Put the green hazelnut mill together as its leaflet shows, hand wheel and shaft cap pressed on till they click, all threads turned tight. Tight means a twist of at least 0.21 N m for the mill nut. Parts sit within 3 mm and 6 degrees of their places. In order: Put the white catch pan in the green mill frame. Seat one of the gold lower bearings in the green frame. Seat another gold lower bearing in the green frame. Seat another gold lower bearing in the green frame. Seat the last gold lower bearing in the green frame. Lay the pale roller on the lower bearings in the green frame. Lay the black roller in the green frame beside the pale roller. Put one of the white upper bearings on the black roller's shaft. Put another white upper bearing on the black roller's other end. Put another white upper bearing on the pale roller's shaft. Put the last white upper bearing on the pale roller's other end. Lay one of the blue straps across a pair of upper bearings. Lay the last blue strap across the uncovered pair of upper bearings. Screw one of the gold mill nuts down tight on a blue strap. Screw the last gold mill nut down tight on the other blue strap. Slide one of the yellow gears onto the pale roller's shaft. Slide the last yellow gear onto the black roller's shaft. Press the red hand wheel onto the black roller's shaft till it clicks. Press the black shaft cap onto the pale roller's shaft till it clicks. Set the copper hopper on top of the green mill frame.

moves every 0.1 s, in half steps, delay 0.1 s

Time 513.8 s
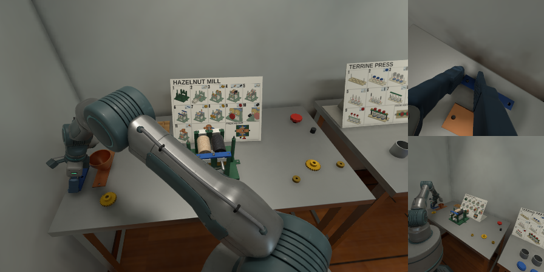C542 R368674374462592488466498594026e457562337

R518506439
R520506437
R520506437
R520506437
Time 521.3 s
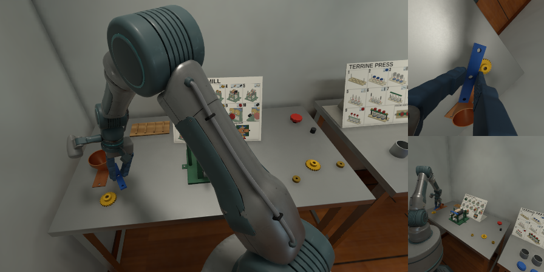C542 R419652371479597487420475445021e483528330

R597460553502464499500
R594462553500464497500
R594460553500466497500
R597460553499466498500
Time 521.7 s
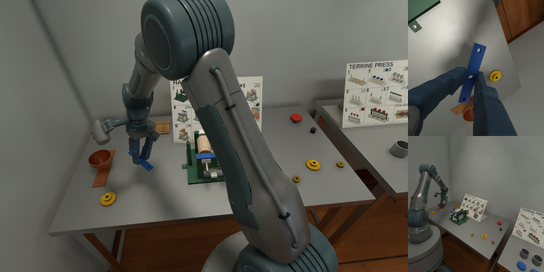C542 R441644383484597481439475425021e496523335

R597462553500464500500
R599464554502464499500
R599466554502464499500
R599470554500464497500
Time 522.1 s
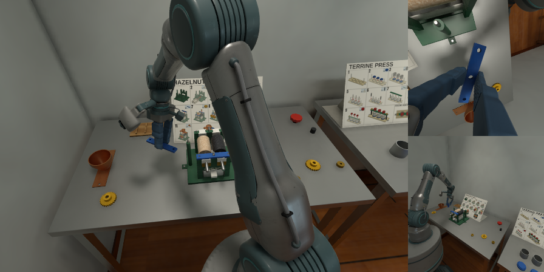C542 R461637395489597478460475412021e505522338

R600480556500464497500
R600488556502464499500
R603494556502464499500
R603498556500462497500
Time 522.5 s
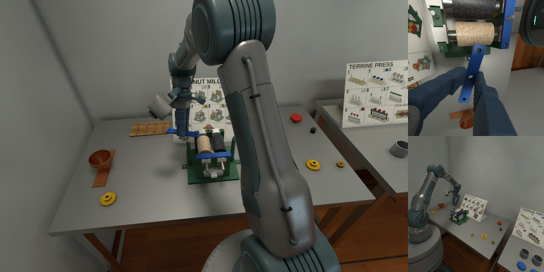C542 R479634405494597476481476405021e510523343

R601502555500464497500
R593504551502466499500
R571508539502474499500
R545510524502484499500
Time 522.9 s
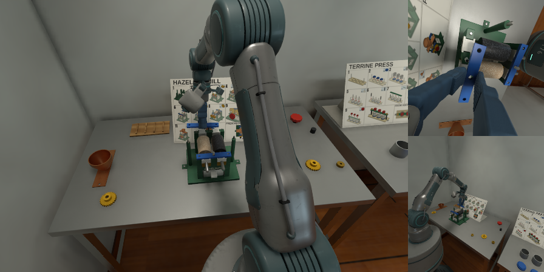C542 R498635416501597475505475403021e517527350

R519508510
R505502503502498499500
hold
hold
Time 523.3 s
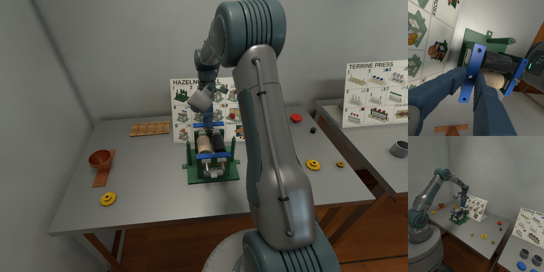C542 R502637419502597476510476403021e518529352

hold
hold
R500496497
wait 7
R505502496502500499500
R506508495502500496500
R506510495
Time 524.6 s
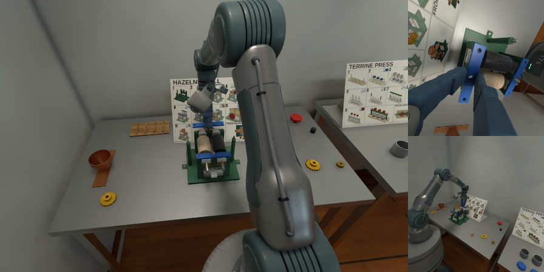C542 R502638419503597476510476403021e518529352

R503508497
R502508499
R502508499
hold
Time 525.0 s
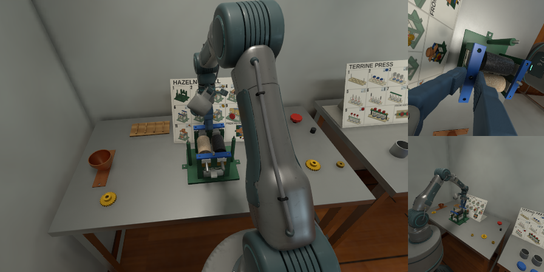C542 R503640418504597477509476403021e518530353

hold
hold
R502504499
R502510499
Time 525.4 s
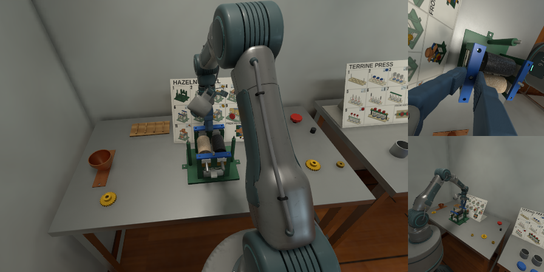C542 R503641418504597477509476403021e518530353

R500512497
R500508497
R502506499
R502506499
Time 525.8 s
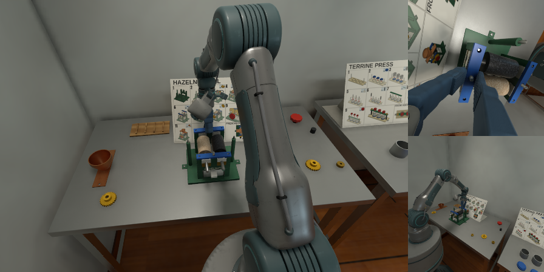C542 R503644418504597476509476403021e518531354

hold
hold
R502500499500500500510
R502500499500500500508
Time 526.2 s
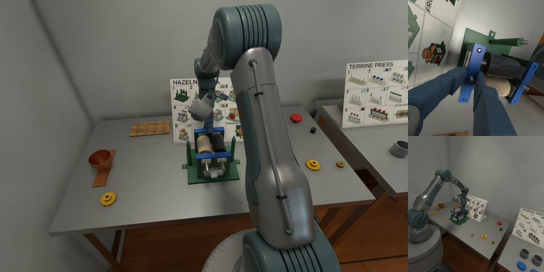C542 R503644418504597476509476403021e518532355

hold
hold
hold
hold
R502472496
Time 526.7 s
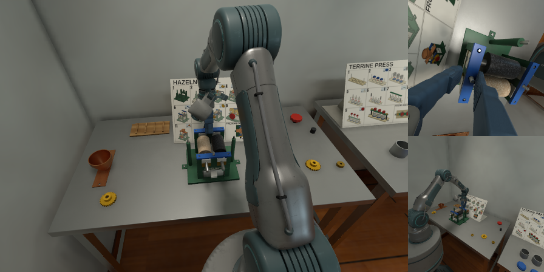C542 R503645418504597476509476403029e518532355

R506448492502498499500
R532446479503498500500
R565464464504496502500
R588480457507496502500
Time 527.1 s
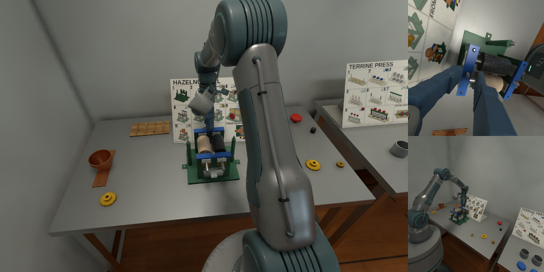C542 R507637416504597478510477403029e522525348

R595488454507494502500
R597498452507494502500
R597506452507494502500
R595516454507496502500
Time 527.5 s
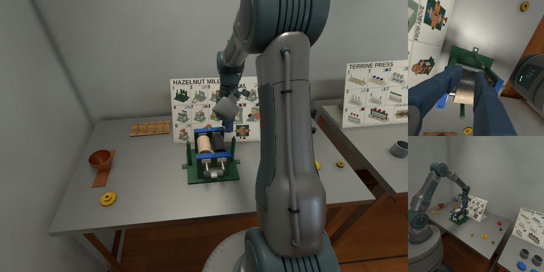C542 R526635407503599483515483403029e531517338

R591526455506496500500
R589538456507496499500
R586544456507494499500
R586544456506494500500
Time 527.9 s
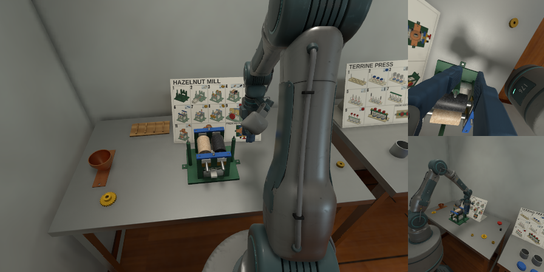C542 R543641399502599488518488402029e537515335

R586544456506496500500
R586544456506496500500
R585544454507496499500
R585544457507496499500
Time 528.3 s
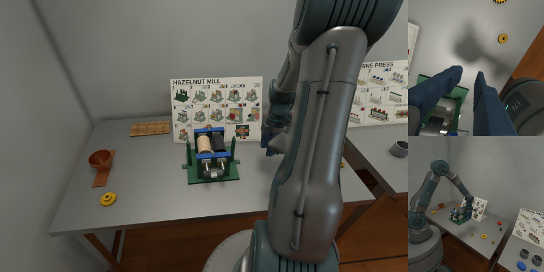C542 R562651390501600492522492403029e546515334

R585544457507496499500
R583544459506494500500
R576542460506496500500
R560532468504496499500
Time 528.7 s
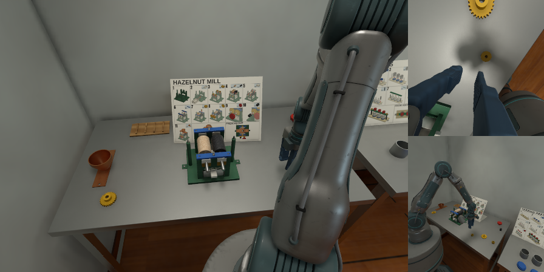C542 R580661382500600497525497403029e557518334

R541520477504498499500
R521508487
R508502493
hold
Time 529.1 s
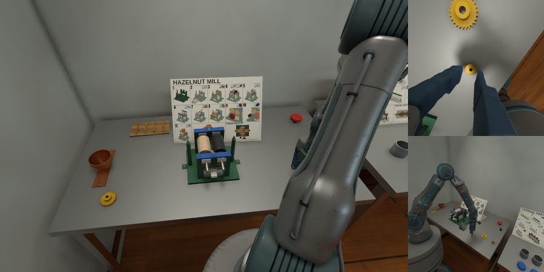C542 R590666377499600500527500404029e564520334

R500498500
hold
hold
hold
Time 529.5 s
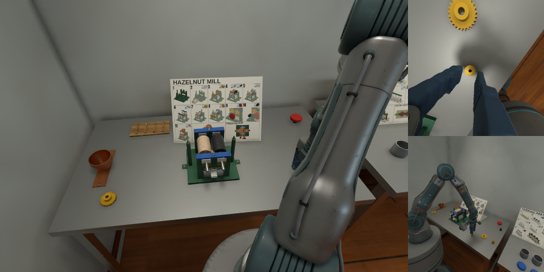C542 R590666377500600500527500404029e564520335

hold
R496498498
hold
R496496498
R497496497
hold
